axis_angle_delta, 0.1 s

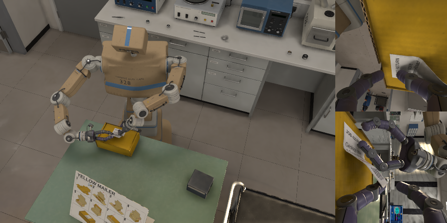R 458 -128 998, -6 100 -4, 4 4 100, 16, tips 0 -16 146, 0 16 146. L 376 -84 951, -32 -50 -80, 93 -31 -18, 19, tips 0 17 144, 0 -19 146. Base. Camera 1434 192 2506, -61 1 -79, 0 100 1

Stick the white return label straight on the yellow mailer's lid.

right position: 0.0 0.0 0.0; gripper: 1.6; thumb: 0.0 -0.1 0.0; index: 0.0 0.0 0.0
left position: -0.2 0.1 -1.1; rotation: 0.82 0.58 -0.01 0.8; gripper: 2.2; thumb: 0.0 0.3 0.2; index: 0.0 0.0 0.0
base: 0.0 0.0 0.0
